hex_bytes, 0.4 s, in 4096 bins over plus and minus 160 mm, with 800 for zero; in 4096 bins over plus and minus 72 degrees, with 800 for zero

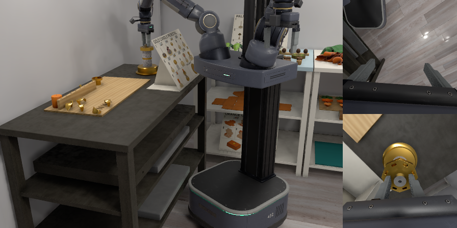R -162 398 2269, 0 100 0, -60 0 80, 39. L 376 253 1309, 0 100 0, 54 0 -84, 110. Base. Camera 581, -1 35 94, 100 3 0

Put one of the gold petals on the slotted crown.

9AD79369E7DB8186EBA5B800800800800800800000800800800
